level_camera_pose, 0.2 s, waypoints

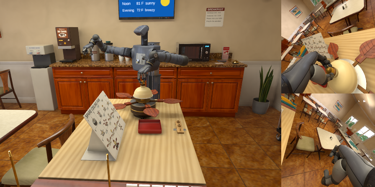R -546 262 2012, -11 98 -13, -63 -17 -76, 29, tips 16 16 107, 16 77 108, 6 44 74, -10 40 66, -22 39 59. L 11 400 1488, 1 100 0, 78 -1 63, 18, tips 17 -29 124, 23 -61 125, 6 -63 125, -10 -40 61, -21 -40 56. Base. Camera 1437, 0 32 95, 100 1 0
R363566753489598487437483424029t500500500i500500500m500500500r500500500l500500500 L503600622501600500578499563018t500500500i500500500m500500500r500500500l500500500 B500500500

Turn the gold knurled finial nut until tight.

R363566753489599487437483424030m500500499 L503600621500600500596500527003t501477492i498511496m500509496r500500497l500499499
